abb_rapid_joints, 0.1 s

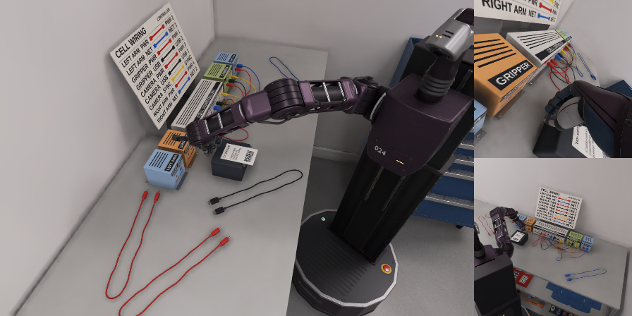R joints 112 10 141 69 -1 64 -61, 439 -468 72, 1 -3 -100, -85 -53 0, 4, tips 12 31 105, 20 48 106, 5 48 105, -8 34 55, -18 33 50. Torso joints 632. Base. Camera 857 146 831, -46 -50 -73, -74 67 0
MoveAbsJ [111.6,9.8,140.6,69.1,-0.5,64.4,-61.4], vmax, fine, tool0;
g_MoveTo 4.1;
Set_thumb [12.5,31.0,104.6];
Set_index [19.6,48.0,105.7];
Set_middle [5.1,47.6,105.4];
Set_ring [-8.4,33.8,55.4];
Set_little [-18.2,32.7,50.2];
Set_torso [632.5];
Set_base [0.0,0.0,0.0];

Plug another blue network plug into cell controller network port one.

MoveAbsJ [111.0,9.8,140.8,69.2,-0.3,63.8,-61.2], vmax, fine, tool0;
g_MoveTo 3.7;
Set_thumb [12.2,31.3,104.9];
Set_index [19.6,47.9,105.7];
Set_middle [5.1,47.7,105.5];
Set_ring [-8.2,33.9,55.8];
Set_little [-17.9,32.8,49.8];
Set_base [0.1,-0.1,0.0];
